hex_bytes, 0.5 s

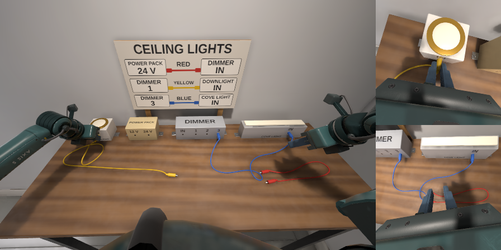R 346 357 313, -15 86 48, 95 0 30, 26. L -394 467 436, -2 86 52, 100 0 3, 11. Base. Head -12 42. Camera 512, 0 67 74, 100 0 0

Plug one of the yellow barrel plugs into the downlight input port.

800800800800800800C477EB7FE7F38007F2800C3D7FC800802800800
